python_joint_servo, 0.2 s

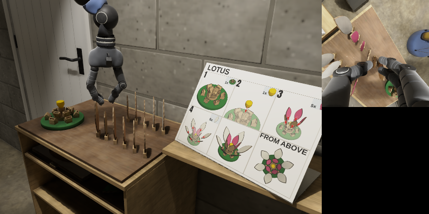R joints 25 134 -81 92 -42 41 -23, 80 -1016 197, 0 7 -100, -3 100 7, 14, tips 0 -19 176, 15 18 179, -15 18 178. Torso joints 660. Base. Camera -790 -1012 511, 90 -21 -38, -22 -98 1
arm.servo_j([0.441, 2.333, -1.419, 1.601, -0.740, 0.709, -0.404])
arm.gripper.move(0.014)
arm.move_thumb(0.000, -0.019, 0.176)
arm.move_index(0.015, 0.018, 0.179)
arm.move_middle(-0.015, 0.018, 0.178)
torso.move(0.660)
base.move(0.000, 0.000, 0.000)

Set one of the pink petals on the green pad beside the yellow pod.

arm.servo_j([0.443, 2.282, -1.501, 1.462, -0.714, 0.774, -0.469])
arm.move_index(0.015, 0.017, 0.178)
